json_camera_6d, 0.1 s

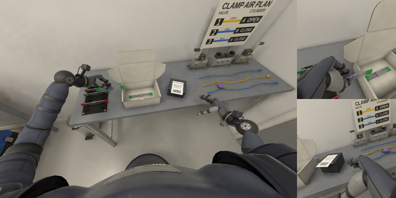R 313 35 599, -73 3 68, 33 -86 39, 96, tips 15 -12 123, 21 106 124, 4 106 125, -13 107 122, -28 104 102. L -245 -71 618, 59 51 63, 10 73 -68, 1, tips 15 -39 124, 23 -55 126, 7 -55 125, -10 -42 56, -22 -42 51. Camera 1435, 0 -58 -81
{"right": {"position": [0.313, 0.035, 0.599], "rotation": [-0.595, -0.515, -0.617, 0.333, -0.857, 0.394], "gripper": 0.096, "thumb": [0.015, -0.012, 0.123], "index": [0.021, 0.106, 0.124], "middle": [0.004, 0.106, 0.125], "ring": [-0.013, 0.107, 0.122], "little": [-0.028, 0.104, 0.102]}, "left": {"position": [-0.245, -0.071, 0.618], "rotation": [0.804, -0.462, -0.374, 0.103, 0.728, -0.678], "gripper": 0.001, "thumb": [0.015, -0.039, 0.124], "index": [0.023, -0.055, 0.126], "middle": [0.007, -0.055, 0.125], "ring": [-0.010, -0.042, 0.056], "little": [-0.022, -0.042, 0.051]}}

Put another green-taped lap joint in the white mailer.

{"right": {"position": [0.314, 0.035, 0.599], "rotation": [-0.594, -0.516, -0.617, 0.335, -0.856, 0.393], "gripper": 0.096, "thumb": [0.015, -0.012, 0.123], "index": [0.021, 0.106, 0.124], "middle": [0.004, 0.106, 0.125], "ring": [-0.013, 0.107, 0.122], "little": [-0.028, 0.104, 0.102]}, "left": {"position": [-0.194, -0.077, 0.606], "rotation": [0.798, -0.475, -0.372, 0.091, 0.705, -0.704], "gripper": 0.000, "thumb": [0.017, -0.059, 0.116], "index": [0.021, -0.045, 0.122], "middle": [0.005, -0.045, 0.121], "ring": [-0.011, -0.043, 0.055], "little": [-0.021, -0.042, 0.051]}}
